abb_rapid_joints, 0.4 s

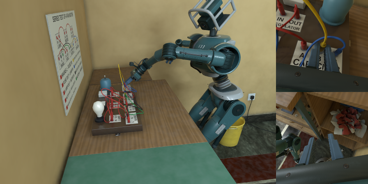R joints 101 142 -99 112 122 -74 -72, 189 -517 82, 57 41 -71, 59 -81 1, 28. L joints 102 -7 -121 75 54 -61 103, 607 -81 69, 77 0 -63, 0 -100 1, 11. Torso joints 321. Base. Camera 646 1357 595, -8 -92 -38, -99 11 -5
T_ROB_R: MoveAbsJ [101.3,142.5,-99.2,111.7,122.5,-74.1,-71.9], vmax, fine, tool0;
T_ROB_R: g_MoveTo 28.1;
T_ROB_L: MoveAbsJ [102.3,-7.1,-121.2,75.1,54.4,-60.6,103.1], vmax, fine, tool0;
T_ROB_L: g_MoveTo 11.1;
Set_torso [320.8];
Set_base [0.0,0.0,0.0];

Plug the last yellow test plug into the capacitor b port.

T_ROB_R: MoveAbsJ [101.3,142.4,-99.2,111.6,122.4,-74.0,-71.9], vmax, fine, tool0;
T_ROB_L: MoveAbsJ [101.7,-7.2,-121.5,74.7,53.9,-60.4,103.4], vmax, fine, tool0;
T_ROB_L: g_MoveTo 0.1;
